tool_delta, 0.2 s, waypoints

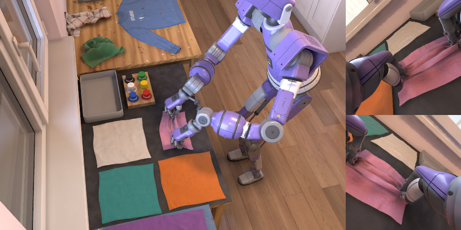R -7 1385 1107, -1 100 0, -98 -1 -18, 0, tips 13 38 123, 21 47 124, 4 50 126, -13 47 122. L 27 1387 941, -1 100 0, 98 1 18, 0, tips 11 -45 121, 21 -48 125, 4 -58 124, -13 -48 122. Base. Camera 1392, 0 78 63, 100 1 0

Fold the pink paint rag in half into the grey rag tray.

R500501486500500500500t508538478i497475486m502485492r500500500 L499500485500500500500t509468480i496526486m500508497r500500500 B500500500
